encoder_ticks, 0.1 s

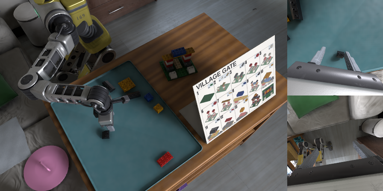R joints 44 97 -23 128 -73 103 -144, 281 -371 887, 0 0 -100, 0 -100 0, 110. L joints 94 38 76 95 85 98 18, 85 644 859, -5 2 -100, 48 88 0, 62. Torso joints 237. Base. Camera 163 1066 1735, -25 -44 -86, -83 55 -4
2546,3151,1787,3502,1220,3223,408,110,3113,2475,2917,3128,3015,3165,2256,62,237,0,0,2048

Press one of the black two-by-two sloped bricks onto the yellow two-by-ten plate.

2546,3151,1786,3502,1220,3222,408,110,3124,2461,2935,3077,3027,3171,2311,62,237,0,0,2048
